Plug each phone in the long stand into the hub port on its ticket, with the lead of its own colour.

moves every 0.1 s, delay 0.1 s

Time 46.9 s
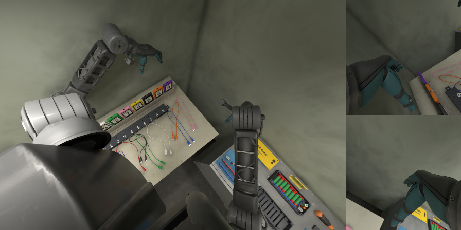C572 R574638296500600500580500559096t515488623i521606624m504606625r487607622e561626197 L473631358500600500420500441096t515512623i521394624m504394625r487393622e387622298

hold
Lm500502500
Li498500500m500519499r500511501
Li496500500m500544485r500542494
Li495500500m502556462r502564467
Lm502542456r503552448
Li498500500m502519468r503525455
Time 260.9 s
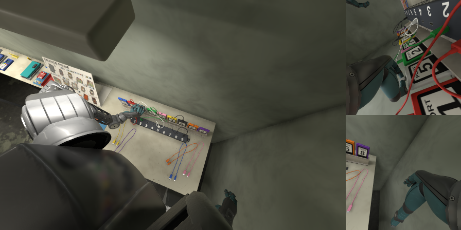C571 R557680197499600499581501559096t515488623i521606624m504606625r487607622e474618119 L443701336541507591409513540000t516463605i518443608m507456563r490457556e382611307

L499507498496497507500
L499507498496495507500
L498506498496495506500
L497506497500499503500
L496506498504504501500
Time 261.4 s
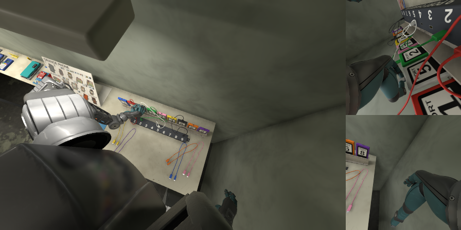C572 R557680197499600499581501559096t515488623i521606624m504606625r487607622e474618119 L444702335535515592406507535000t513462605i518443608m507456563r490457556e380608309

L495506498504511499500
L495506498502514500500
L495506499500512502500
L496506499498506503500
L496506498497497502500
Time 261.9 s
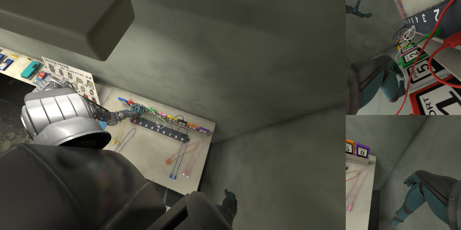C571 R557680197499600499581501559096t515488623i521606624m504606625r487607622e474618119 L444703335551512586414507550000t513462604i518443609m507456563r490457556e382608311

L497506498498491502500
L496507497500492501500
hold
hold
hold
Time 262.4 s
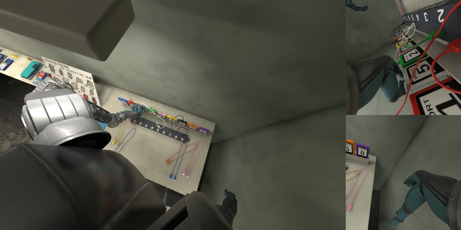C571 R557680197499600499581501559096t515488623i521606624m504606625r487607622e474618119 L444703335543512589410508542000t512462604i518443609m507456563r490457556e381609309

L496506498499499502500
L496506498498497503500
L496506498497497503500
L496507498500502501500
L495507498503505500500
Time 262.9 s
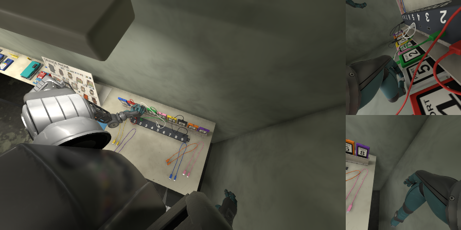C572 R557680197499600499581501559096t515488623i521606624m504606625r487607622e474618119 L444703336542515590409508541000t512462604i518443609m507456563r490457556e381608309

L496506497
L496506497500499501500
L496506498499497502500
hold
hold
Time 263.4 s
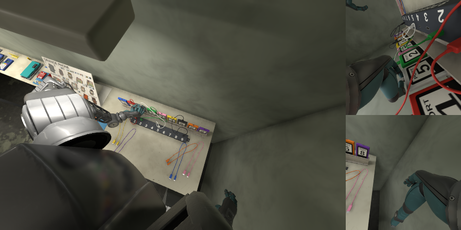C571 R557680197499600499581501559096t515488623i521606624m504606625r487607622e474618119 L444703335542513590409507542000t512462604i518443609m507456563r490457556e381608309

L499501500500500501500t506485491i504518488
L498501501t502495498i501506497
L498501501t500501500i500499500
L499501501t500503501i500497500
L499500500t500505501i500495499m500500501
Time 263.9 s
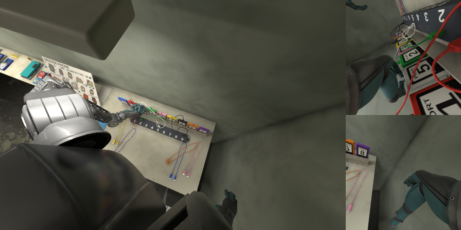C572 R557680197499600499581501559096t515488623i521606624m504606625r487607622e474618119 L444703336542514590409507542001t512463605i518440610m507456563r490457556e381608310

L499499499t502510502i499492498m500501505r500502504
Lt504508501i499493498m500502507r500503506
L499499500t504504500i499497499m500501507r500503507
Lt503500500i500501500m499500506r500501506
L500500500
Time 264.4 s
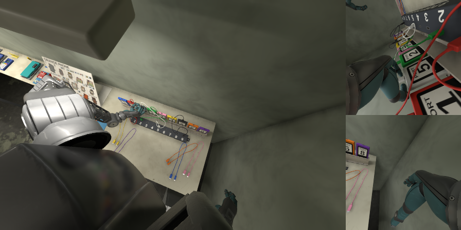C572 R557680197499600499581501559096t515488623i521606624m504606625r487607622e474618119 L443702336542514590409507542011t516472606i517433607m507457571r490460563e381607310

L500500499m500499503
L499500496t501500500r500500501
L496499492
L495498487500502501500
L494498484499505501500
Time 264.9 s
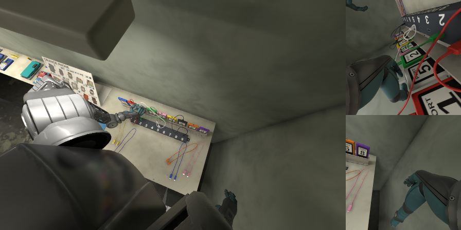C572 R557680197499600499581501559096t515488623i521606624m504606625r487607622e474618119 L442702333543514589410506542011t517472606i517434608m507456574r490460566e380607309

L495498487497510502500
L496499491495515503500t500502500i500498500
L498498495495517504500
L498499494495518505500
L499499491494518506500
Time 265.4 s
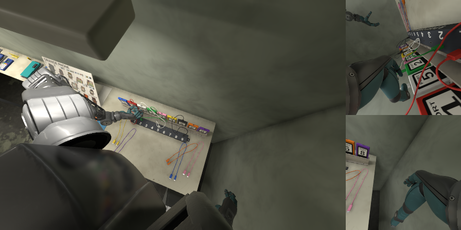C572 R557680197499600499581501559096t515488623i521606624m504606625r487607622e474618119 L441701327562523575422505563014t517473606i517432608m507456574r490460566e381600316

L499499491494518507500
L501499490495518508500
L502500489495517508500
L504501487495516509500
L505501486495516510500
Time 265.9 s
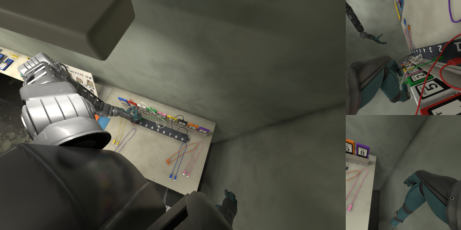C572 R557680197499600499581501559096t515488623i521606624m504606625r487607622e474618119 L442702320577539550445503583014t517473606i517432608m507456574r490460566e383592324

L507501484495516511500
L509502481496515512500
L512503478496514513500
L515504475496513514500
L518505471495512516500
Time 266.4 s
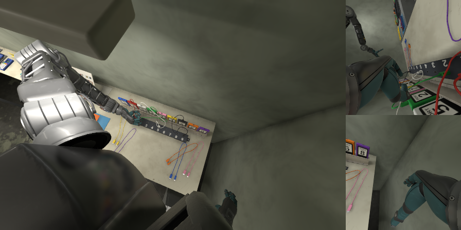C572 R557680197499600499581501559096t515488623i521606624m504606625r487607622e474618119 L447703309577559526468500595014t517473606i517432608m507456574r490460566e387585330

L522506467495510517500
L526508464496507518500
L527509461496504518500
L525508467497501515500
L520507475497499512500
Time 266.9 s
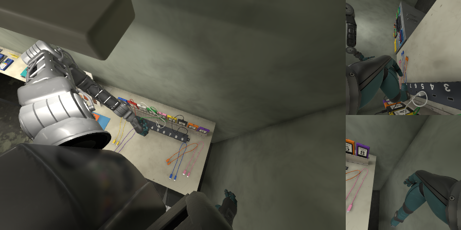C572 R557680197499600499581501559096t515488623i521606624m504606625r487607622e474618119 L459708290559580513479499598014t517473606i517432608m507456574r490460566e390589331

L517507478497498510500
L518507478497497510500
L519507477497496510500
L520507477497495511500
L520509476497494511500
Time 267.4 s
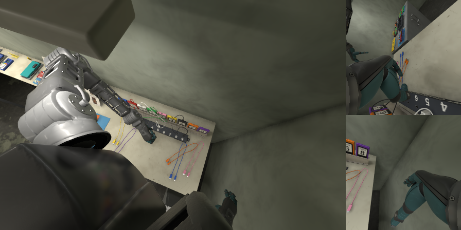C572 R557680197499600499581501559096t515488623i521606624m504606625r487607622e474618119 L467712279542590512474499597014t517473606i517432608m507456574r490460566e402597335

L523511474496493512500e541521508
L524513470494490514500
L526513470493488514500
L526513472493487513500
L524513474493486512500
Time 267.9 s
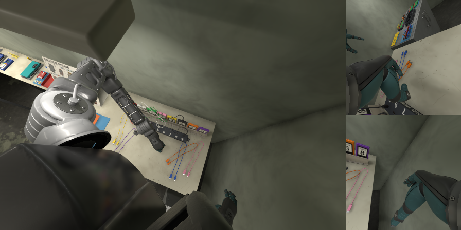C572 R557680197499600499581501559096t515488623i521606624m504606625r487607622e474618120 L479719265519598509458500591014t517473606i517432608m507456574r490460566e422609336

L522513477492486511500
L519512479492485510500
L519511482492485509500
L516512483492484508500
L515512486492484508500
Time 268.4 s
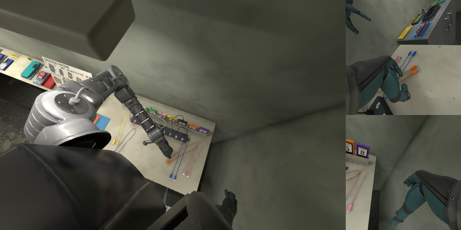C572 R557680197499600499581501559096t515488623i521606624m504606625r487607622e474618120 L488725254500600497435502576014t517473606i517432608m507456574r490460566e431620330

L513512488491484507500
L513511490491484506500
L511513489492485505500
L510516489494488504500
L509517491496493502500
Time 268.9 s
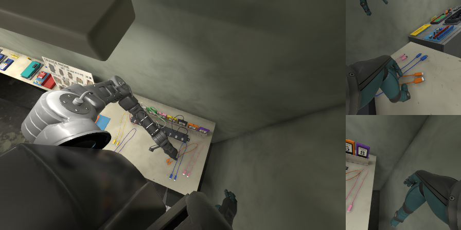C572 R557680197499600499581501559096t515488623i521606624m504606625r487607622e474618119 L494732247491598482417503556014t517473606i517432608m507456574r490460566e432628322

L507516494
L503511497500499500500
L501506498
L500502500
hold
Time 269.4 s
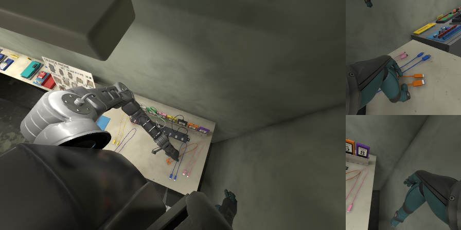C572 R557680197499600499581501559096t515488623i521606624m504606625r487607622e474618119 L496737245491598480416503554014t517473606i517432608m507456574r490460566e434631318

hold
hold
L497500497501497498500
L493502495502493497500
L487505493504489496500e452513467
L487507495505486495500
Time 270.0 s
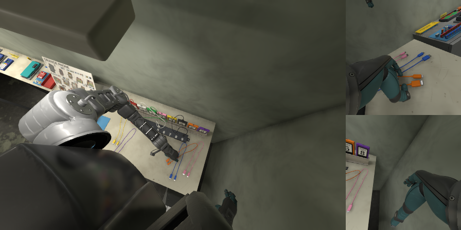C572 R557680197499600499581502559096t515488623i521606624m504606625r487607622e474618119 L494737243496598482412505546014t517473606i517432608m507456574r490460566e423634311

L488511496506485495500
L489514497505487496500
L493514498503492497500
L496511501
L496506503501499499500
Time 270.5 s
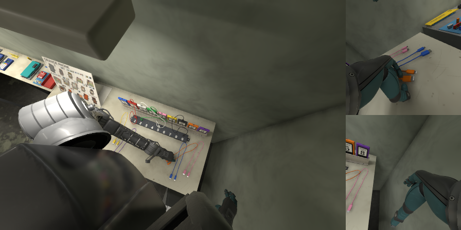C572 R557680197499600499581501559096t515488623i521606624m504606625r487607622e474618119 L491743242505599488405508530014t518473606i517432608m507456574r490460566e407638291

L493503506
L490502506
L490502507t499503502
L491502504t499504502
L493501503t499504503
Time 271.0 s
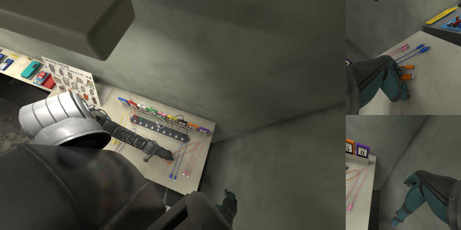C572 R557680197499600499581501559096t515488623i521606624m504606625r487607622e474618119 L487743245505599489405508530012t518471605i517432608m507456574r490460566e404637291

L495496501t499505503
L499491500t499505503
L501492499t500502501
Lt500499499
L500499499
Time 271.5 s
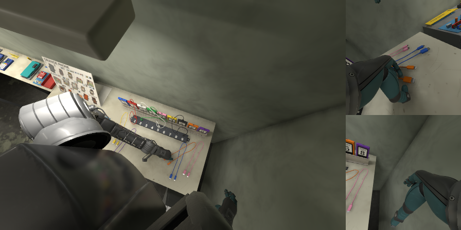C572 R557680197499600499581501559096t515488623i521606624m504606625r487607622e474618119 L486741245505599489405508530015t517475607i517432608m507456574r490460566e402635292

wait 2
L501498501499498501500
L503495503497495502500
L510490507494491503500
L515486511492487504500
L515489511493488504500
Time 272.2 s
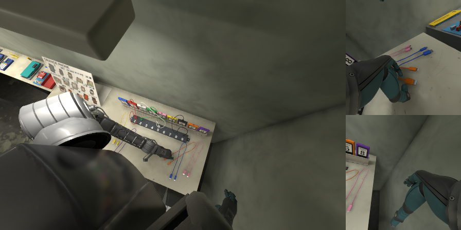C572 R557680197499600499581501559096t515488623i521606624m504606625r487607622e474618119 L489738247503599483402506521015t517475607i517432608m507456574r490460566e402635294

L509495507495491503500
L505500503
L502502501
hold
hold
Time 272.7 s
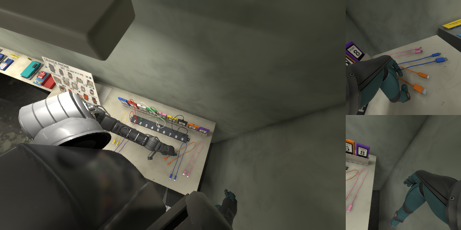C572 R557680197499600499581501559096t515488623i521606624m504606625r487607622e474618119 L492736249501597478401504510015t517475607i517432608m507456574r490460566e403635295

hold
L500500499500501500500
L500500499500504500500
L501499500500508500500
L502499500500512500500
L502499499500515500500
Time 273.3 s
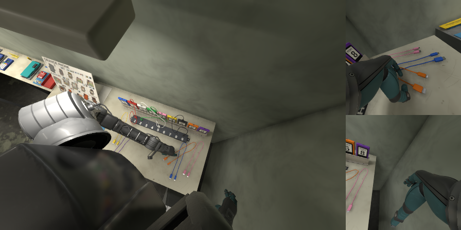C572 R557680197499600499581501559096t515488623i521606624m504606625r487607622e474618119 L492736249500597478402504518015t517475607i517432608m507456574r490460566e408634301

L501499498500518501500
L502499497500519501500
L502500498500519500500
L501501496499518500500
L501501497500516500500
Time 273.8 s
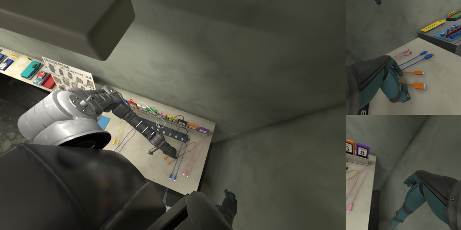C572 R557680197499600499581501559096t515488623i521606624m504606625r487607622e474618119 L492736247493598480412504548015t517475607i517432608m507456574r490460566e428630318

L501501499500513501500
L500500499500509501500
L500500500
hold
hold
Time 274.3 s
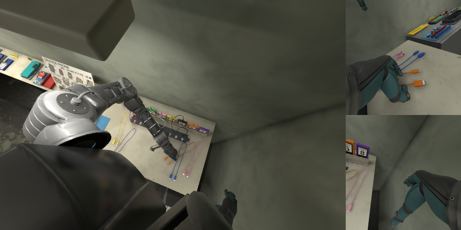C572 R557680197499600499581501559096t515488623i521606624m504606625r487607622e474618119 L492737247489598481421503561015t517475607i517432608m507456574r490460566e439627323

L501500500
hold
hold
hold
L495502497500501500500
L490505495
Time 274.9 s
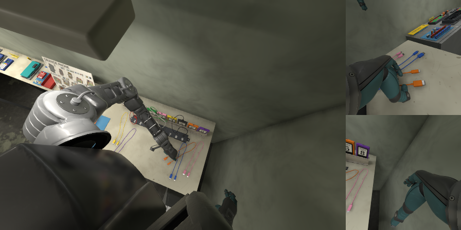C572 R557680197499600499581501559096t515488623i521606624m504606625r487607622e474618119 L492737247489598481421503561015t517475607i517432608m507456574r490460566e439627322

L487512493
L488518494
L492517496500501499500
L496512499
L496506502500500500500
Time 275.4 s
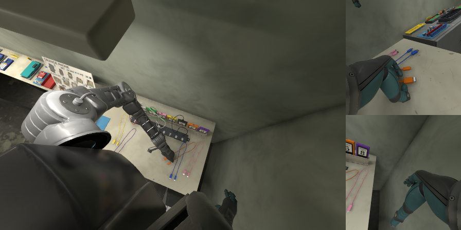C572 R557680197499600499581501559096t515488623i521606624m504606625r487607622e474618119 L487743244489598481422503563015t517475607i517432608m507456574r490460566e437631318

L495503502t500499500
L493502500
L492502499500501500500
L494501497500508500500t501502502
L496501497500514500500
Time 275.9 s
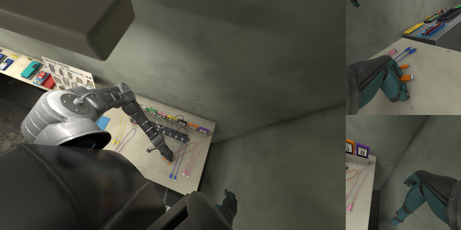C572 R557680197499600499581501559096t515488623i521606624m504606625r487607622e474618119 L484744244489598481423504564012t516472605i517432608m507456574r490460566e438630319

L499501499500511500500t501503502
hold
Lt500502502
L499502501t500497501i500505500
Lt500496501
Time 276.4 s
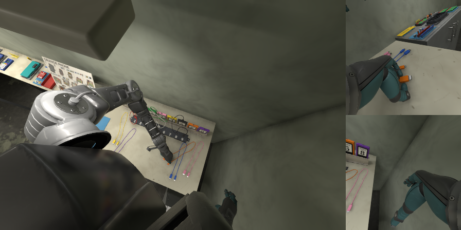C572 R557680197499600499581501559096t515488623i521606624m504606625r487607622e474618119 L484744244487598483431503573014t517473606i517432608m507456574r490460566e446628321

Li501505500
Li501505500
Li501505500
Lt500498500i500505500
Li500501500
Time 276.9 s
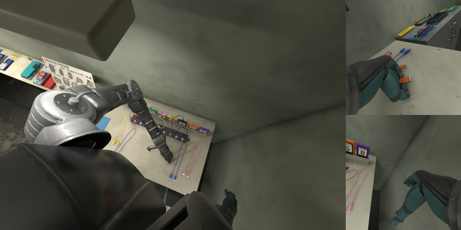C572 R557680197499600499581501559096t515488623i521606624m504606625r487607622e474618119 L483744244487598483431503573007t518470606i518440608m507456574r490460566e446628321

Li500502499m500500499
Lt500497498i501504497m500500497r500500497
Lt500497499i501505497
Lt500495498i501507497m500500497r500500497
Lt499496499m500500497r500500497
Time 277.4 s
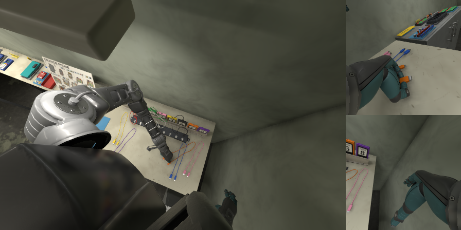C572 R557680197499600499581501559096t515488623i521606624m504606625r487607622e474618119 L484744244487598483431503573005t519468605i518440608m507456572r490460563e446629321

Lm500500497
Lm500500497r500500497
hold
Lm500500497r500499497
hold
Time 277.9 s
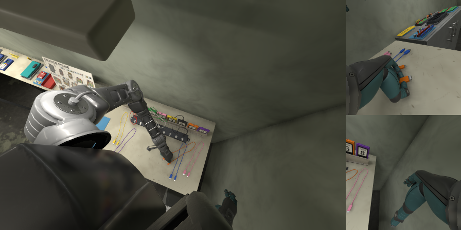C572 R557680197499600499581501559096t515488623i521606624m504606625r487607622e474618119 L484744244487598483431503573004t519467606i518440608m507456567r490459559e446628321

hold
L500496500t499493497i502511495m500499498r500499499
L499490500t500488494i503515491
L499485500504498497500i503514492m500499498r500499499
L498482502509497494500t500493496i502510494m500500498r500499499
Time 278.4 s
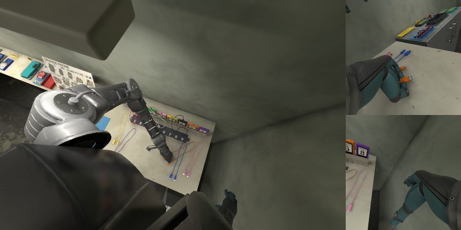C572 R557680197499600499581501559096t515488623i521606624m504606625r487607622e474618119 L484740244488598484431503572004t518467606i519441608m507455564r490458557e442628322

L495481504513495492500t500494497i501509495
L498480508515494490500t500492496i501510494e438503483
L498481511516494490500t500491495i502512493e445501480
L498482512516494489500t500489494i502513492e451499479
L497483514517494489500t501488493i503514491
